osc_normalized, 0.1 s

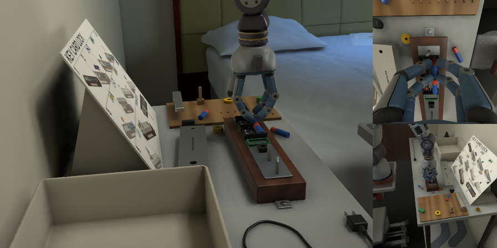R 646 -121 869, 0 0 -100, -100 -1 0, 7, tips 18 -12 146, 18 10 146, -18 10 146, -18 -11 146. Camera 855 799 1205, -6 -93 -36, -99 9 -5

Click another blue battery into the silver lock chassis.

[-0.030, -0.011, 0.037, -0.002, 0.005, 0.186, 0.13, 0.000, -0.014, -0.002, 0.000, 0.016, -0.002, 0.000, 0.016, 0.000, 0.000, -0.016, -0.002]
